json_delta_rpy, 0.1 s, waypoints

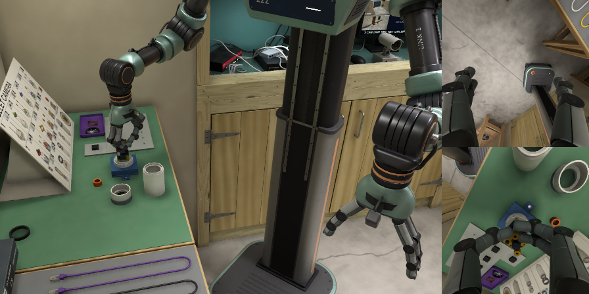R 343 -373 935, -4 1 -100, 100 3 -4, 2, tips 0 -12 129, 12 6 129, -12 10 131. L 489 382 1089, 0 0 -100, 0 -100 0, 126, tips 0 75 145, 12 -74 147, -12 -74 147. Base. Camera 1090 475 1627, -70 -48 -53, -58 82 3

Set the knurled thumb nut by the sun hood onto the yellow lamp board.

{"right": {"position": {"x": -0.8, "y": -0.3, "z": -0.8}, "rotation": {"roll": 0.1, "pitch": -0.1, "yaw": 0.4}, "grip": 0.07, "thumb": {"thumb_x": 0.0, "thumb_y": -4.5, "thumb_z": -0.1}, "index": {"index_x": 0.0, "index_y": 4.0, "index_z": 0.0}, "middle": {"middle_x": 0.0, "middle_y": 3.6, "middle_z": -0.2}}, "left": {"position": {"x": 0.1, "y": -0.8, "z": 0.2}}, "base": {"forward": -0.1, "left": 0.3, "turn_left": 0.0}}
